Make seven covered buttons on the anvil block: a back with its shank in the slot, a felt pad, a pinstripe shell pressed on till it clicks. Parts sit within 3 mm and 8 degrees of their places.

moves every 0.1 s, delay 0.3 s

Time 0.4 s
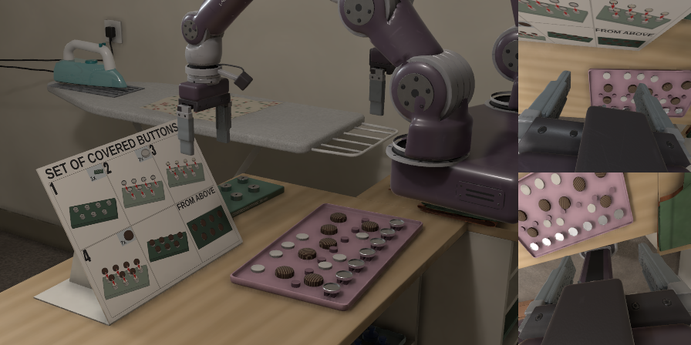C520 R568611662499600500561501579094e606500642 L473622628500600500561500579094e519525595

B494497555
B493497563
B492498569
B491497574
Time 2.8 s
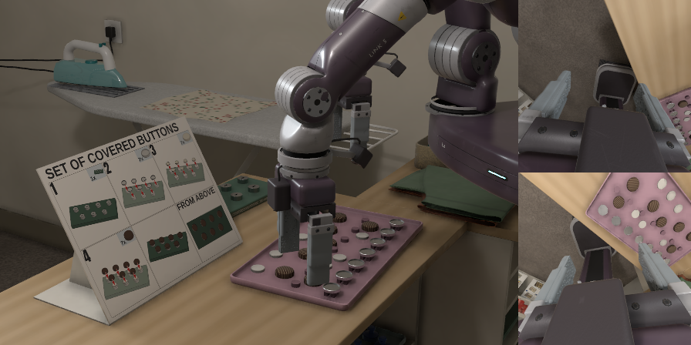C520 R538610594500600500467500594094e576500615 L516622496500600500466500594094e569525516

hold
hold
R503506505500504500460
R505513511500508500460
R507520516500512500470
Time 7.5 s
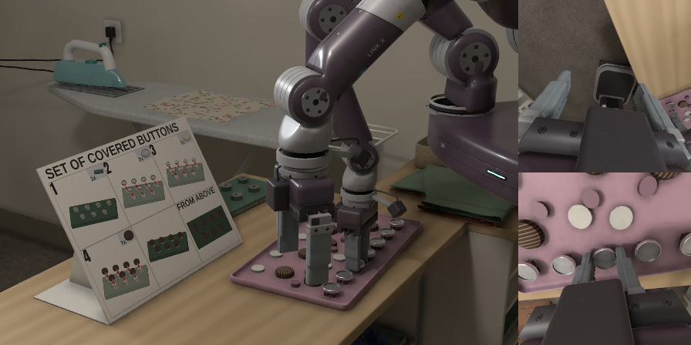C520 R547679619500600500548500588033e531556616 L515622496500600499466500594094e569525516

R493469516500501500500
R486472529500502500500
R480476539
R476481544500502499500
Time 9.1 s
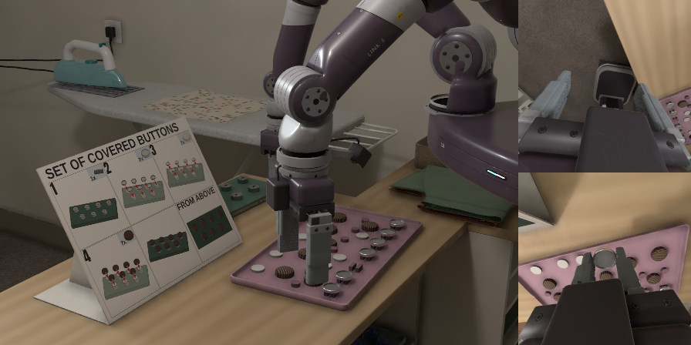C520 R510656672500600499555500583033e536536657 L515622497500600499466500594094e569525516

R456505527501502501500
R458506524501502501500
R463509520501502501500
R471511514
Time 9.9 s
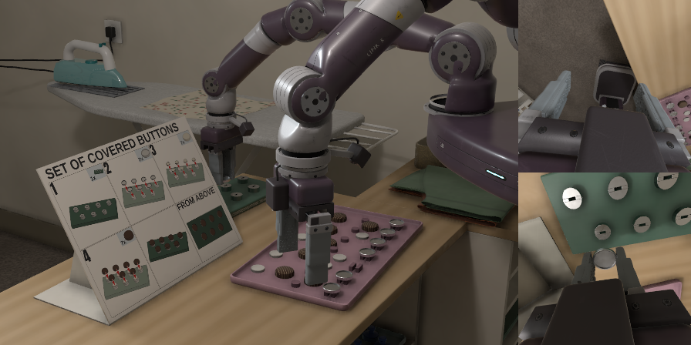C520 R477661694501600500559500581033e527564665 L515622497500600499466501594094e569525516

R501504499
R502501500
R502500499
hold
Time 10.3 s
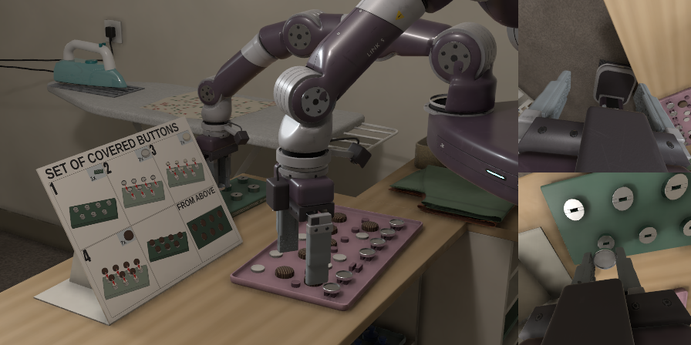C520 R475665695500600500559500580033e526572665 L515622497500600499466501594094e569525516

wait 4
R502498499
hold
hold
hold
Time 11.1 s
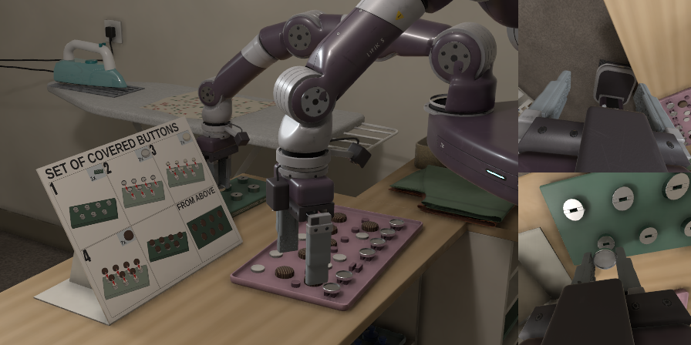C520 R475666695500600500559500580033e526572665 L515622497500600499466501594094e569525516

R500508501
R500517503
R500517503
R500509502
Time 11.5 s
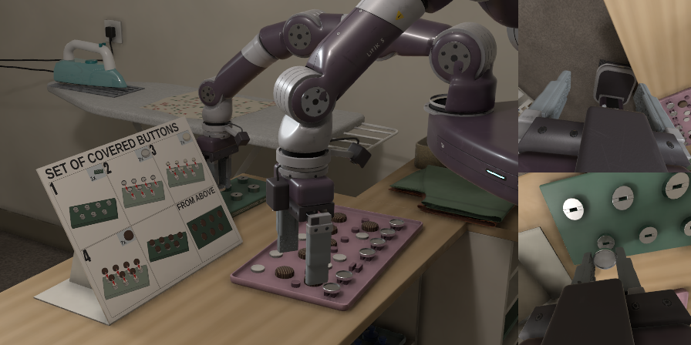C520 R475666695500600500559500580033e526572665 L515622497500600499466501594094e569525516

R501503500
hold
hold
hold
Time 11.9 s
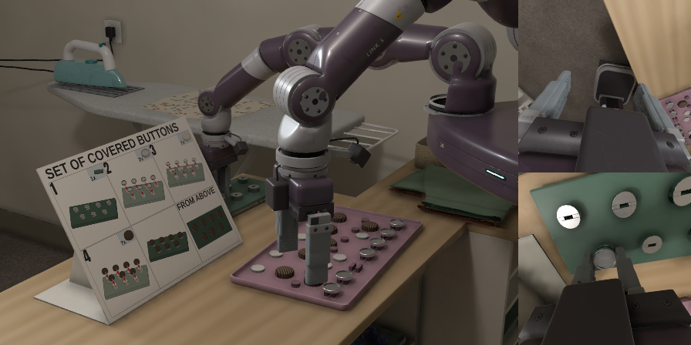C520 R475672696500600500559500580033e526580666 L515622497500600499466501594094e569525516

R502500499
R502501500
R501503500
R501505499
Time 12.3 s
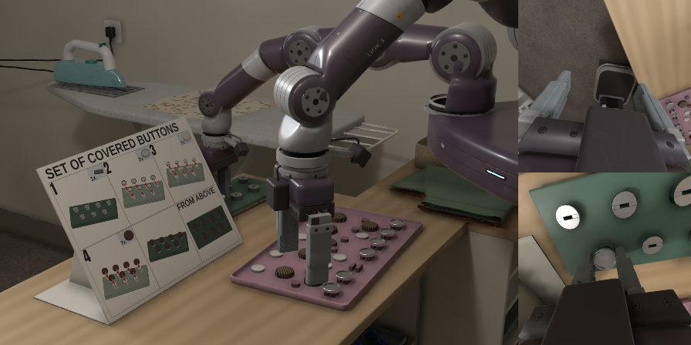C520 R475672696500600500559500580033e526580666 L515622497500600499466501594094e569525516

R501505499
R501503500
hold
hold
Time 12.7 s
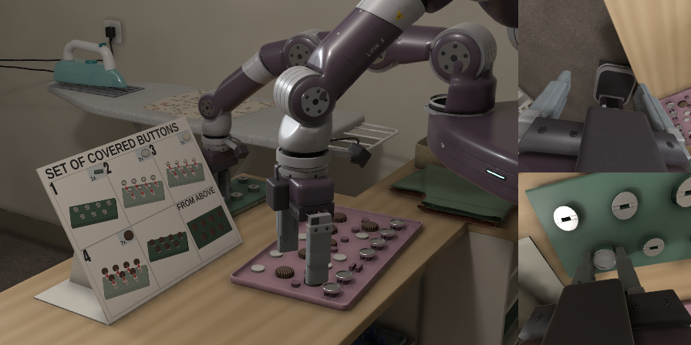C520 R475675696500600500559500580033e526583666 L515622497500600499466501594094e569525516

hold
R502500499500500500514
hold
hold
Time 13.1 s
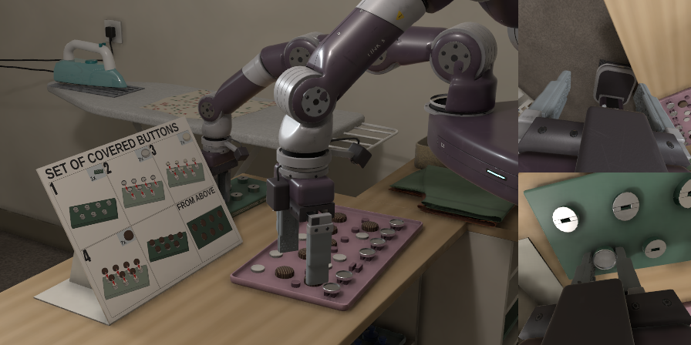C520 R475675696500600500559500580033e526584666 L516622496500600499466500594094e569525516

hold
R501497499
R501488500
R503478499
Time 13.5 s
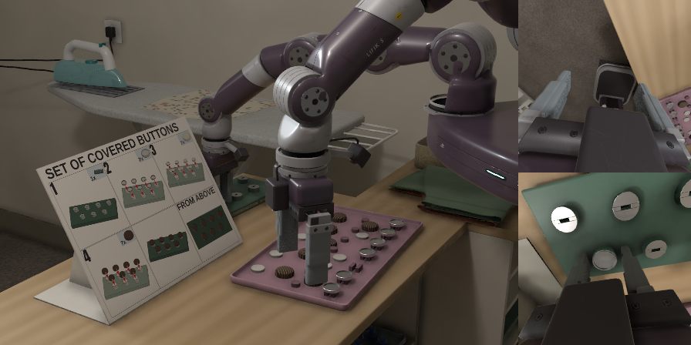C520 R475676696500600500559500580047e526584666 L515622497500600499466501594094e569525516

R513474494501499501500
R526477487
R538480479501498502500
R545484473501498502500
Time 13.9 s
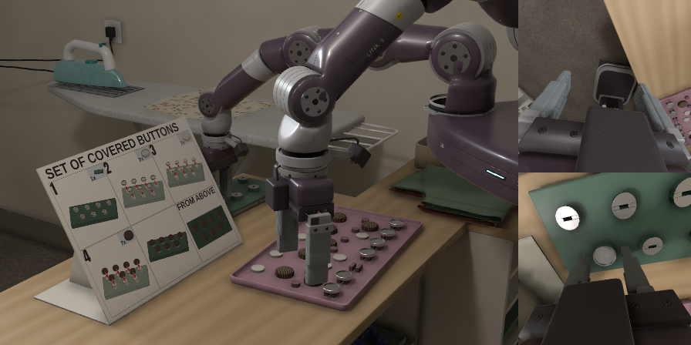C520 R475670696499600500559500580047e526573666 L515622497500600499466501594094e569525516

R548488469501498502500
R547491467501497502500
R545493464501497502500
R543494462501497502500
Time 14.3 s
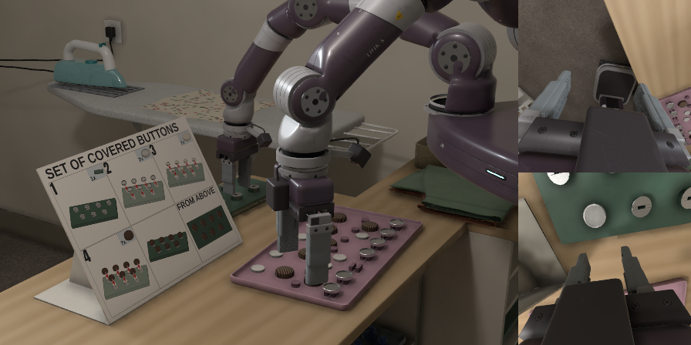C520 R488664688496600502558500582047e529554664 L515622497500600499466501594094e569525516

R541495460500498502500
R538496457500498502500
R535498454500498503500
R533499452501497503500
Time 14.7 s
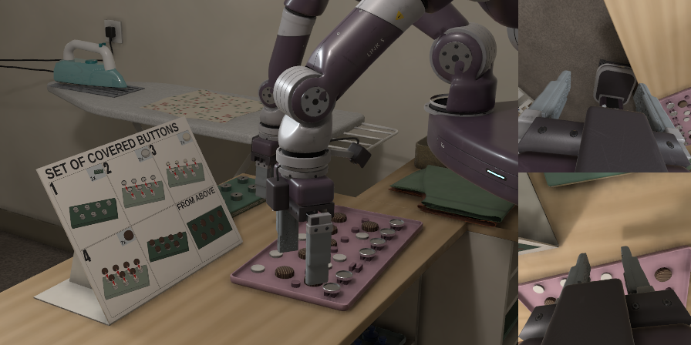C520 R507661673492600505554500584047e535541658 L515622497500600499466501594094e569525516

R529499450502497502500
R526499449502498501500
R523500448502498502500e492502450 Le500501499
R520502447502497502500
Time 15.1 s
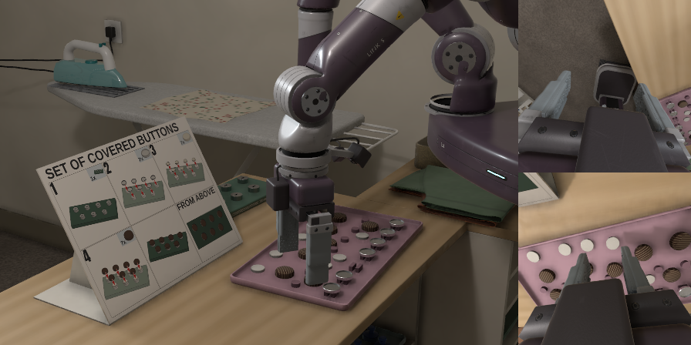C520 R521660654487599506552502586047e536535647 L515622497500600499466501594094e569525516

R516503446501497503500
R513504445500497503500
R509505445500497503500
R506506445501497503500
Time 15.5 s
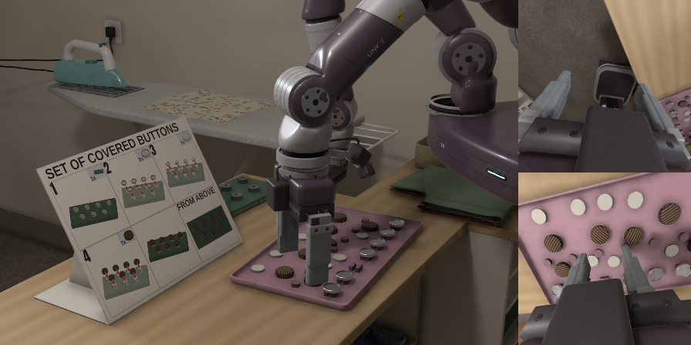C520 R530660633485598510549499587047e534536626 L515622496500600499466501594094e569525516

R504508448500498503500
R502510454500498503500
R500512464500498502500
R499514474500498501500
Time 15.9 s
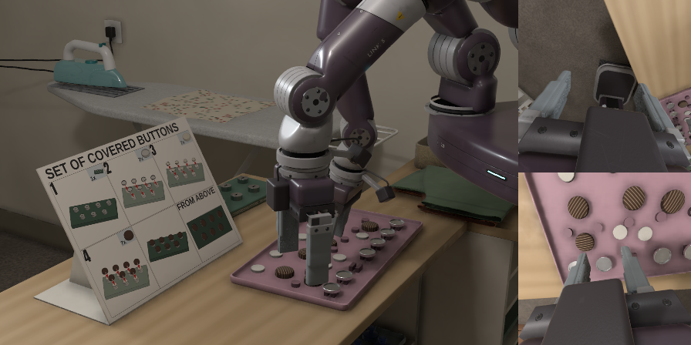C520 R533663610480597512545499589047e539539599 L516622496500600499466500594094e569525516

R499514485
R500512495
R500508499
R501504501
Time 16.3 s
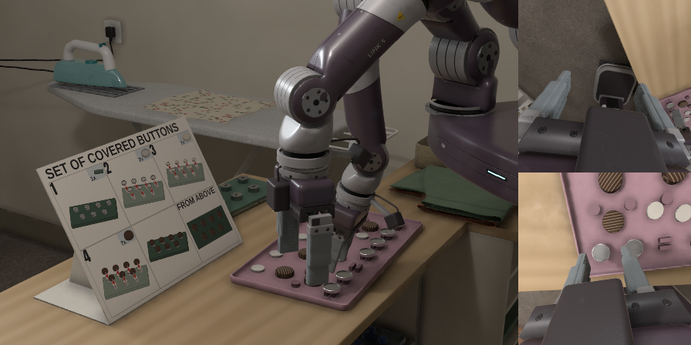C520 R533668594477596513543499590047e544544583 L516622496500600500466500594094e569525516

hold
R501500500
hold
hold
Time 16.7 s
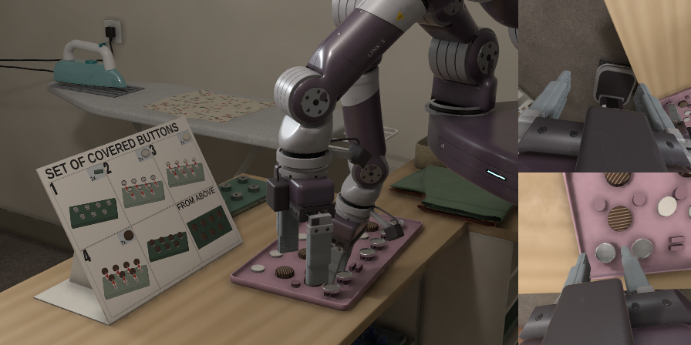C520 R533671593477596512543499590047e544548582 L515622496500600500466500594094e569525516

hold
hold
R500499501
R500500502
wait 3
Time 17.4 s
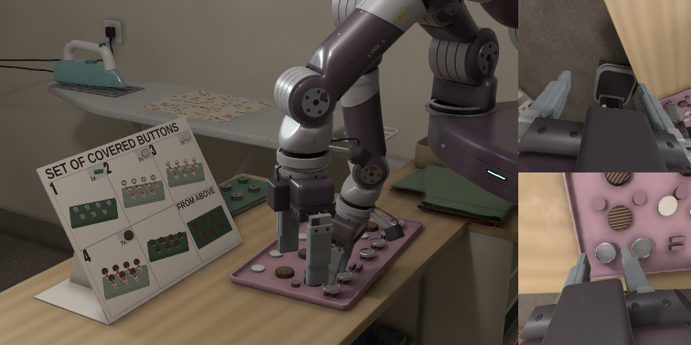C520 R533672592477596512543499590047e544548582 L516622496500600500466500594094e569525516

R501509501
R501519500
R501518500
R501511501
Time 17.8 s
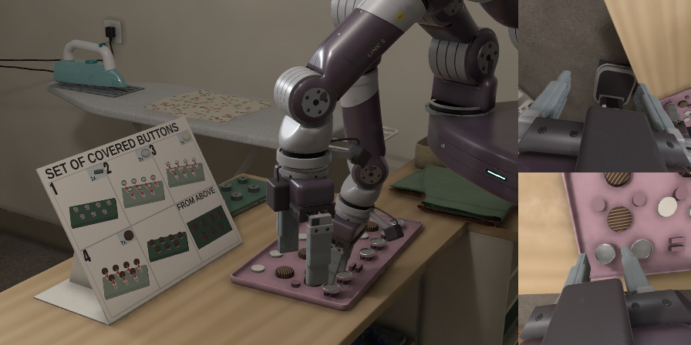C520 R533672593476596512543500590047e544548582 L516622496500600500466500594094e569525516

R501505501
R501502501
hold
R501500500
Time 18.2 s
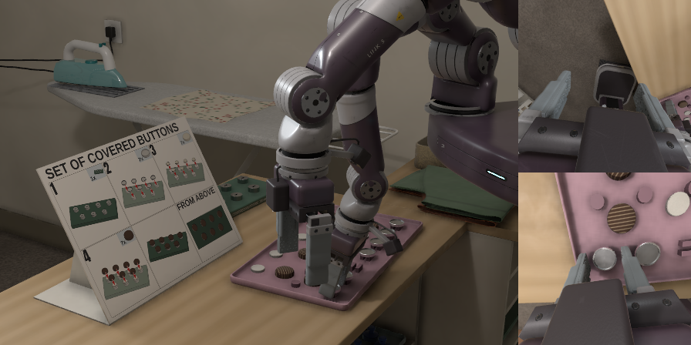C520 R533679593477596512543499590047e542555581 L515622496500600500466500594094e569525516

R501500500500500501478
hold
hold
hold
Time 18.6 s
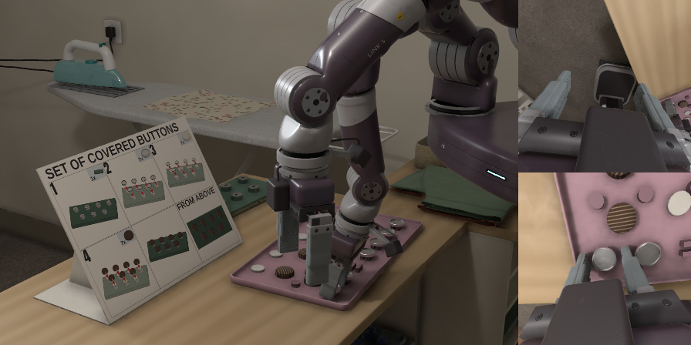C520 R533679593476596512543499590047e542556581 L516622496500600500466500594094e569525516

R501497501
R500488501
R500479502
R499472510
R498469521
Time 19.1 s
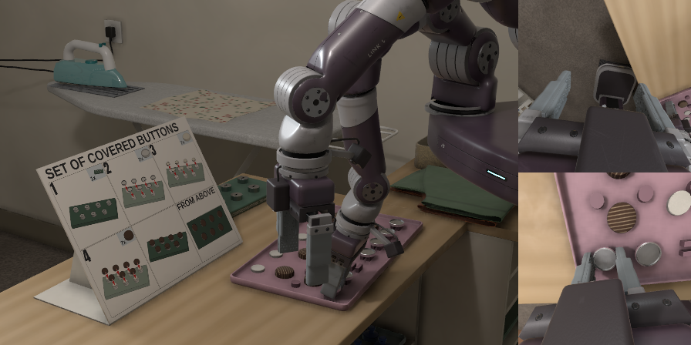C520 R533679593476596512543500590033e543556580 L516622496500600500466500594094e569525516

R495472536500501500500
R493477547500502500500
R490482553
R488486554501502500500
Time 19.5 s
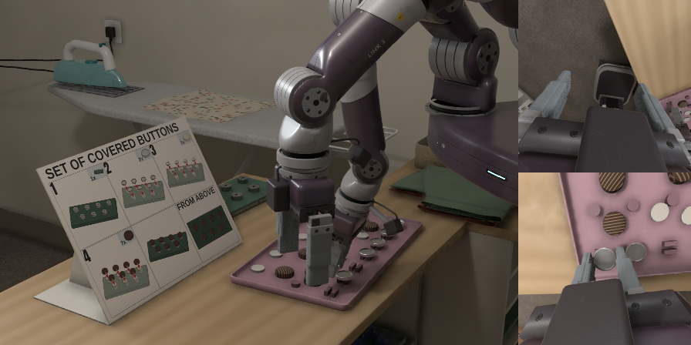C520 R533668597476596511543500590033e543545586 L516622496500600500466500594094e569525516

R485488554501502500500
R483490554501502500500
R480492553500502501500
R478493552499502501500
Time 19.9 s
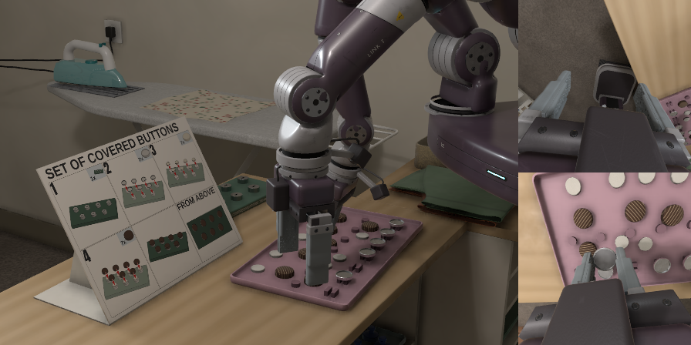C520 R529661618476597511544501590033e536537608 L515622496500600500466500594094e569525516

R474494550498501501500
R472495549499501501500
R469497549500502501500
R467497547
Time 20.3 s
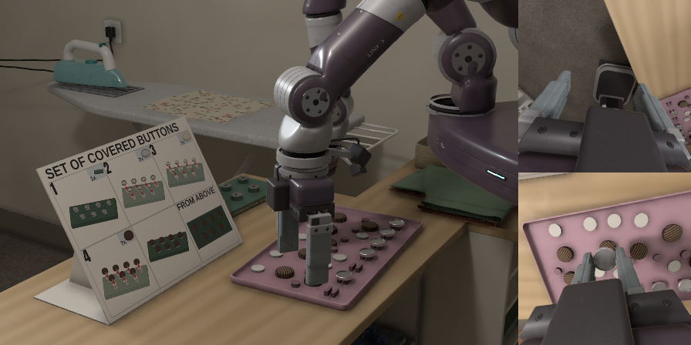C520 R521657640476597510547502588033e536533633 L515622496500600500466500594094e569525516

R465498545502502500500
R462499543502502500500
R459500540502502500500
R458500539
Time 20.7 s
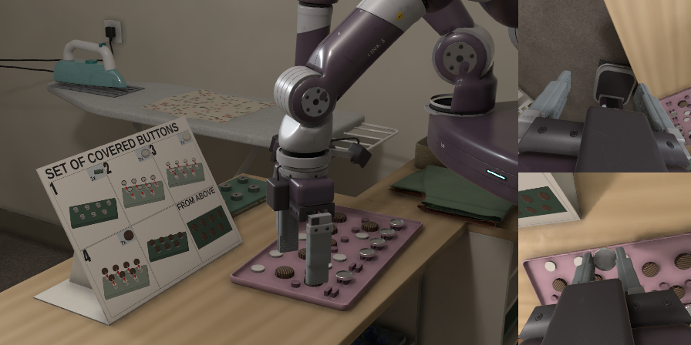C520 R509656660475597509548504588033e537534649 L515622497500600499466500594094e569525516

R457501537501501500500
R455503534501502501500
R453505531501502501500
R453506528502502501500
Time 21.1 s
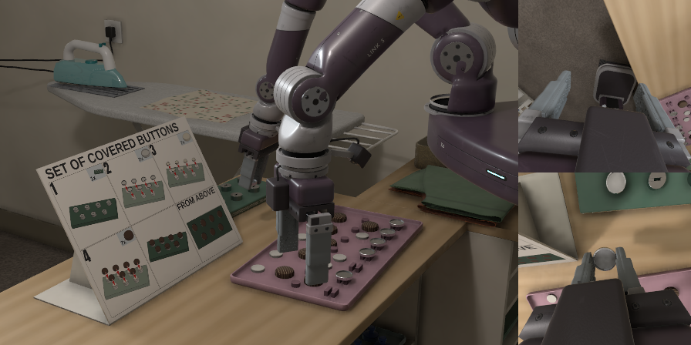C520 R492656677477597511550502587033e534540656 L515622497500600499466500594094e569525516

R455507524
R460509520502501501500
R469511515501502501500
R478513510
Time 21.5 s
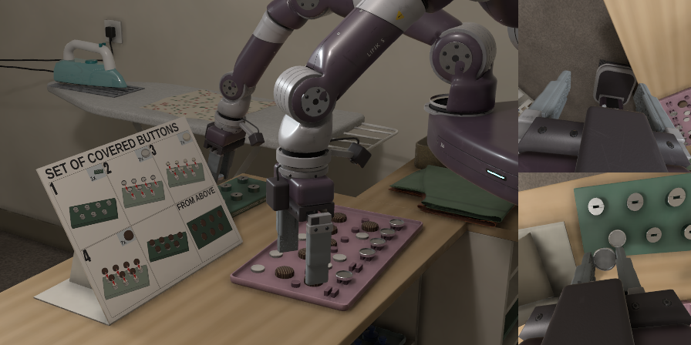C520 R472658691478597512552501585033e528554661 L515622497500600499466501594094e569525516

R489513504
R497512501501500501500
R501508499
R502504499
